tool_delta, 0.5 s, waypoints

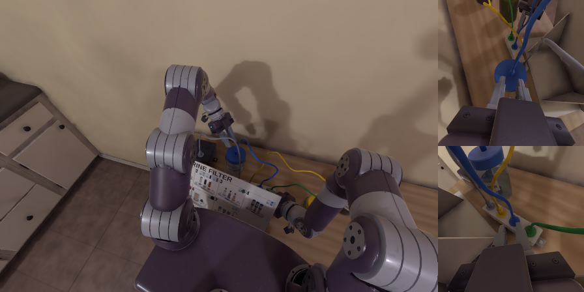R 201 741 278, -39 61 69, 88 3 47, 22. L 51 627 468, 45 77 -46, -72 1 -69, 26. Base. Camera 828, 0 81 58, 100 0 0

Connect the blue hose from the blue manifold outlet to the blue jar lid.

R503498473508500496500 L502498476500496500500 B500500500
